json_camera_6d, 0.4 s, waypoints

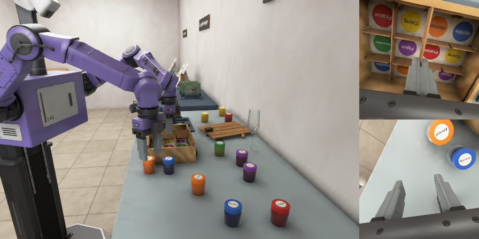R -92 106 747, 1 95 30, 63 -24 73, 51. L -44 50 1007, 1 95 30, -9 -30 95, 2. Base. Camera 434, -1 -95 -30
{"right": {"position": [-0.092, 0.106, 0.747], "rotation": [-0.773, -0.179, 0.609, 0.635, -0.239, 0.735], "gripper": 0.051}, "left": {"position": [-0.044, 0.050, 1.007], "rotation": [-0.996, 0.037, -0.087, -0.094, -0.301, 0.949], "gripper": 0.002}, "base": [0.000, 0.000, 0.000]}

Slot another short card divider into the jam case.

{"right": {"position": [-0.092, 0.106, 0.747], "rotation": [-0.773, -0.179, 0.609, 0.635, -0.239, 0.735], "gripper": 0.051}, "left": {"position": [-0.044, 0.077, 1.016], "rotation": [-0.995, 0.043, -0.085, -0.094, -0.297, 0.950], "gripper": 0.000}, "base": [0.000, 0.000, 0.000]}
